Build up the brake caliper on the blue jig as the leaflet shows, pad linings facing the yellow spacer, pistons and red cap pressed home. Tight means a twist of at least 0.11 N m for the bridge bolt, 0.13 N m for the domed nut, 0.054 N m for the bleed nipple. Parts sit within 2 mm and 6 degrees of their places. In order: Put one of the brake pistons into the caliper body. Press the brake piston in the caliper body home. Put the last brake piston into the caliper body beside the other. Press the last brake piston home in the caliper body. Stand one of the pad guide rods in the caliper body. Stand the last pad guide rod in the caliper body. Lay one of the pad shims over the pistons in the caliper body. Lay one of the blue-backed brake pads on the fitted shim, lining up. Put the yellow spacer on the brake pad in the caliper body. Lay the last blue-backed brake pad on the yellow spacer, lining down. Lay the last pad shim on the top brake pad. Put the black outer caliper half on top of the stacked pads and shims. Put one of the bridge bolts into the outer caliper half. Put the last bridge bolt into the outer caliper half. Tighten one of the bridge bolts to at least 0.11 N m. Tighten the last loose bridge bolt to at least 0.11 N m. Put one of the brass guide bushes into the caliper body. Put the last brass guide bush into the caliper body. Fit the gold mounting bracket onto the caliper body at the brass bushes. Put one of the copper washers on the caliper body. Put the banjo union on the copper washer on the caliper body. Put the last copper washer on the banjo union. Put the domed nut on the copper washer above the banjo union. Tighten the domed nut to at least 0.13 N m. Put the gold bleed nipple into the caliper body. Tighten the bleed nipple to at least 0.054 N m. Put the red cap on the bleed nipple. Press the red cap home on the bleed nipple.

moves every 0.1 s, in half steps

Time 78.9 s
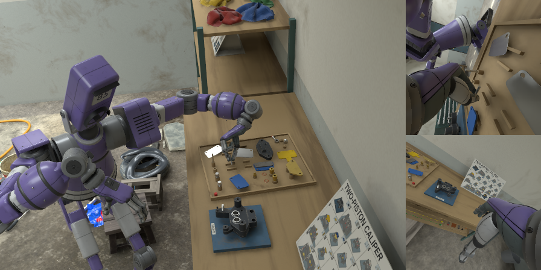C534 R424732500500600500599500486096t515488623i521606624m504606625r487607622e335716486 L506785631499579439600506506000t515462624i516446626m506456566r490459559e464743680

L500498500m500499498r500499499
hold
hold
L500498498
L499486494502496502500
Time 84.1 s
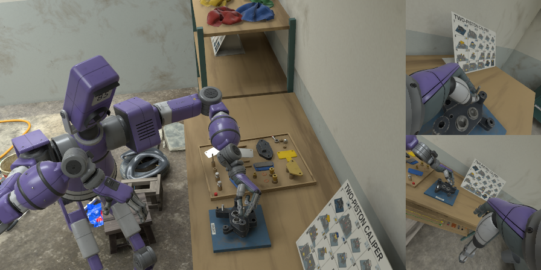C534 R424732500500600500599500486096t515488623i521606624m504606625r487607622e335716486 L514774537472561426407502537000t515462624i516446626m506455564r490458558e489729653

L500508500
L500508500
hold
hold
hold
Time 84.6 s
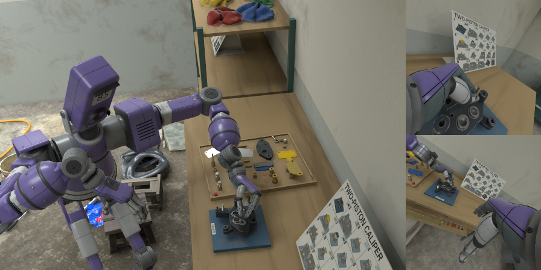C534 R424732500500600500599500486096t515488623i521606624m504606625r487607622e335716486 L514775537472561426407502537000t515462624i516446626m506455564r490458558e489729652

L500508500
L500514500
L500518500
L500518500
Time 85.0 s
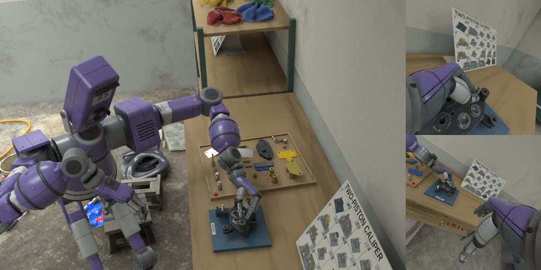C534 R424732500500600500599500486096t515488623i521606624m504606625r487607622e335716486 L514778537472561426407502537000t515462624i516446626m506455564r490458558e489729652

L500512500
hold
hold
L500500500500502498500t501494498i501506498
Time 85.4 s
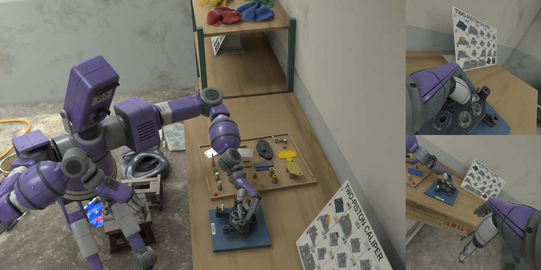C534 R424732500500600500599500486096t515488623i521606624m504606625r487607622e335716486 L514779537472561426407502537000t515462624i516446626m506455564r490458558e490729651

Lt500498499i500502499
L500500500500500500500t500501500i500499500
L502496500500498502500t500501500
L502478500t500502500i500498500
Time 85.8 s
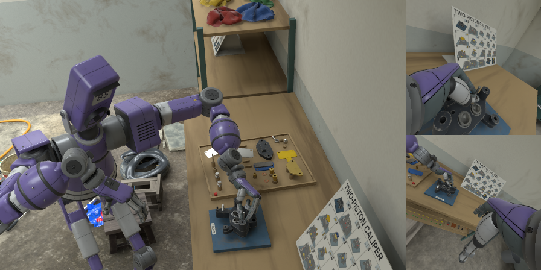C534 R424732500500600500599500486096t515488623i521606624m504606625r487607622e335716486 L514778537472561426407502537000t515464625i516444626m506455564r490458558e490729651

L500456500t500502500i499497500
L498432500500500498500t500506500i499493500m500500502r500500501
L496420504502496498500t500504500i499494500m500501505r500501504
L494430515510484497500m500500504r500501505
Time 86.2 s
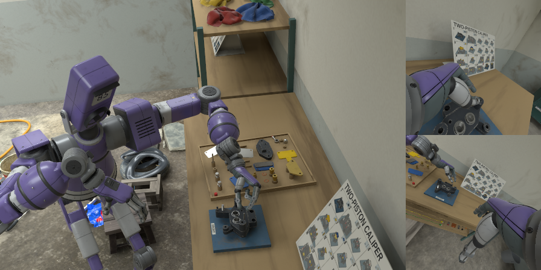C534 R424732500500600500599500486096t515488623i521606624m504606625r487607622e335716486 L514765537474562426406503535006t515468625i515439626m506456567r490459560e488728654

L487448526518472496500m500501506r500501505
L482472538525460493500m500501505r500501504
L481490546529450493500r500501503
L482502550534444496500m500500502
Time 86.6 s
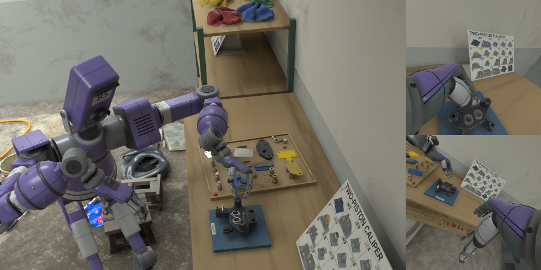C534 R424732500500600500599500486096t515488623i521606624m504606625r487607622e335716486 L511760546498576434400503506006t515469624i515438626m506457573r490460565e487728656

L480504553536438498500m500500502r500500501
L480506553538438502500
L482506552537438506500
L484506552538436512500
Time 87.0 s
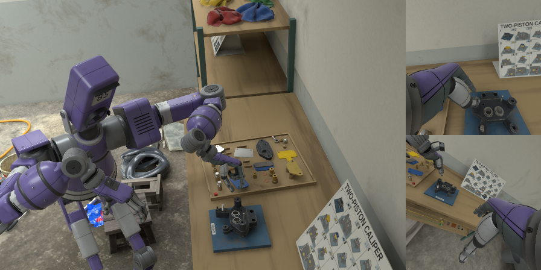C534 R424732500500600500599500486096t515488623i521606624m504606625r487607622e335716486 L508762559519590460407504464007t515469624i515438626m506457574r490460566e493721643

L484508552538436514500
L484508554534440518500e509460435
L485510558531442521500e499446456
L486510566527444521500e491438475
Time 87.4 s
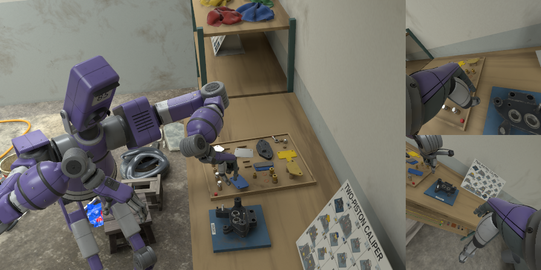C534 R424732500500600500599500486096t515488623i521606624m504606625r487607622e335716486 L505764572517598490429505429007t515469625i515438626m506457575r490460566e495712631

L484508572525444521500e489446491
L483510578519448524500e485458512
L483514582517452524500e487474528
L484514588513454523500e485484542
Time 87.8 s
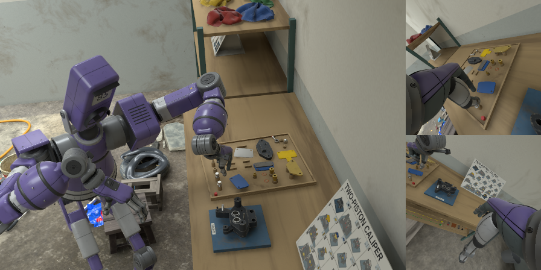C534 R424732500500600500599500486096t515488623i521606624m504606625r487607622e335716486 L500766588502600506457507410007t515469625i515438626m506457575r490460566e492703633

L482514591510458521500e484492552
L481516597508462521500e478494567
L479516597508468519500e474500571
L479516595506474515500e468498572
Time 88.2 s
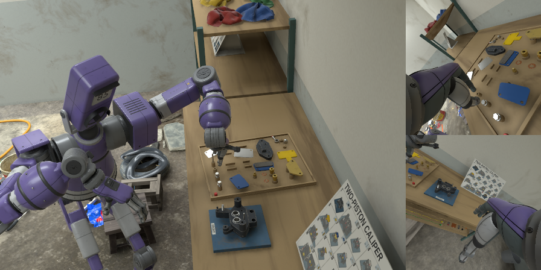C534 R424732500500600500599500486096t515488623i521606624m504606625r487607622e335716486 L496769608485598510480507402007t515469625i515438626m506457575r490460566e488703646

L478516591504478514500e459468559
L477516593503480512500e444424541
L475514598503482510500e434400520
L480510585503486506500e443420511
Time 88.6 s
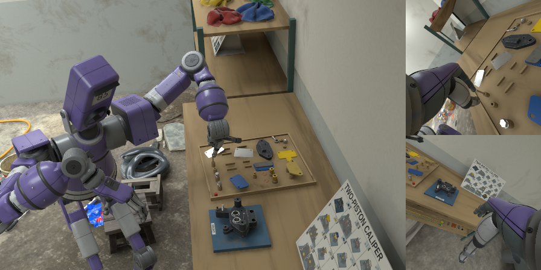C534 R424732500500600500599500486096t515488623i521606624m504606625r487607622e335716486 L490772627477597509492507401007t515469625i515438626m506457575r490460566e477690655

L487506560500492504500e461458513
L494504535e479482508
L498502516
L499502508502500500500
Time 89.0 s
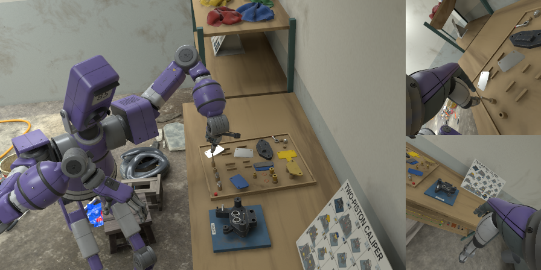C534 R424732500500600500599500486096t515488623i521606624m504606625r487607622e335716486 L489773634475596508494507400007t515469625i515438626m506457575r490460566e471684657

hold
hold
hold
hold
L500514498
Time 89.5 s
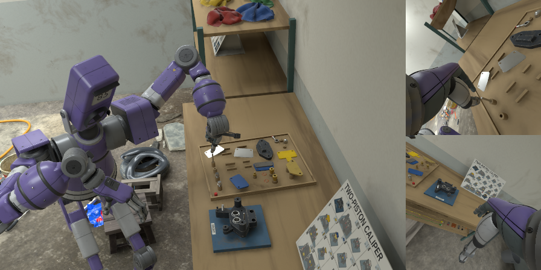C534 R424732500500600500599500486096t515488623i521606624m504606625r487607622e335716486 L489773634475596509494508400007t515469625i515438626m506457575r490460566e471684657

L499528494500500502500
L500534496
L500532498
L498530500
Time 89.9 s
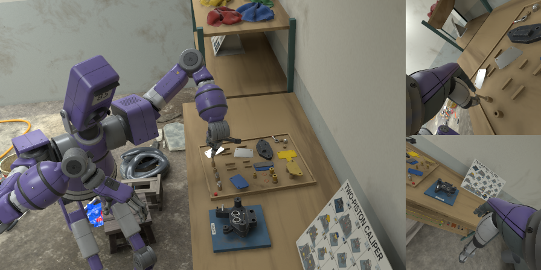C534 R424732500500600500599500486096t515488623i521606624m504606625r487607622e335716486 L489779634474596509494508400007t515469625i515438626m506457575r490460566e475688656

L498530500
L500528500
L500524500
L500514500
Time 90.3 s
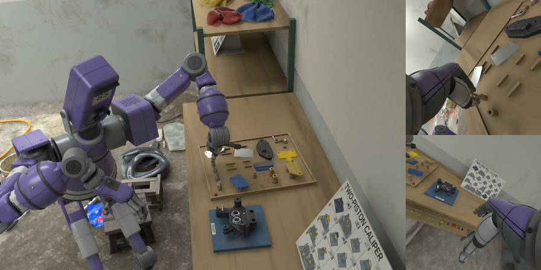C534 R424732500500600500599500486096t515488623i521606624m504606625r487607622e335716486 L488785634474596509494508400007t515469625i515438626m506457575r490460566e478692655

L500506500
hold
hold
Lt500497500i501505500
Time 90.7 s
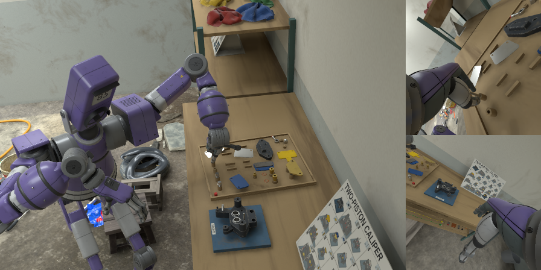C534 R424732500500600500599500486096t515488623i521606624m504606625r487607622e335716486 L489785634474596509494508400007t515469625i515438626m506457575r490460566e478692655

Lt500495500i501507500
Lt500495500
Lt500495500i501507500
Lt500495500i501506499
